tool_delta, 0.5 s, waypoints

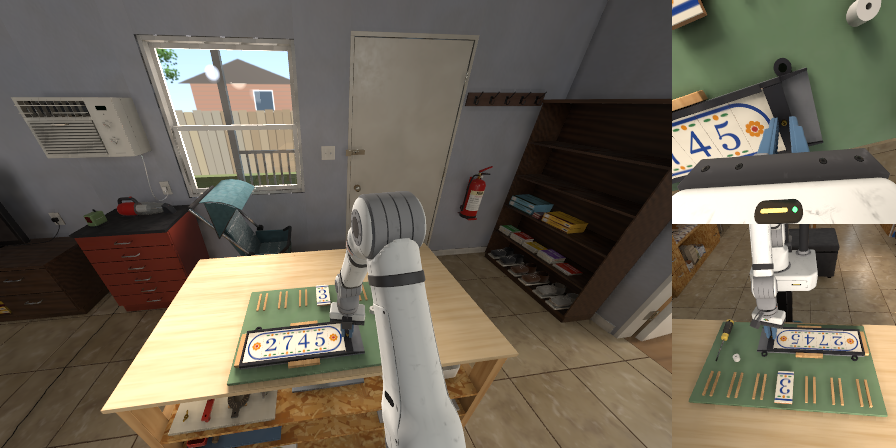R 38 705 500, 0 100 -1, 100 0 -9, 15. Camera 749, 0 48 88, 100 0 0

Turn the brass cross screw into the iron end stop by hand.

R500500500500500465493
